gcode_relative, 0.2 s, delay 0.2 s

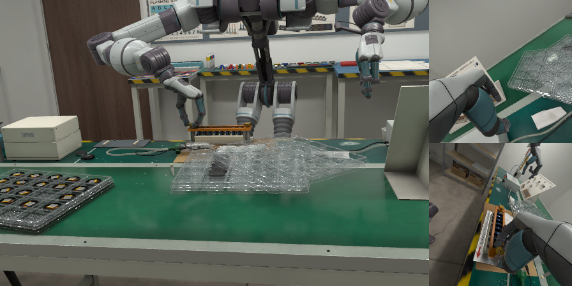R 534 -118 86, -1 -1 -100, 9 100 -1, 16, tips 22 39 153, 34 76 155, 9 75 154. L 579 480 208, 1 0 -100, -98 -17 -1, 30, tips 22 -23 153, 22 -92 155, 9 -54 92. Base. Camera 1962 519 441, -90 -35 -27, -34 94 -6

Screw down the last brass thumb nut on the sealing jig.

T1 G91 G1 X0.0 Y0.0 Z0.0 A-0.2 B0.1 C-14.7 S1.3
T2 G91 G1 X0.0 Y0.0 Z0.0 A0.0 B0.0 C0.0 S30.1
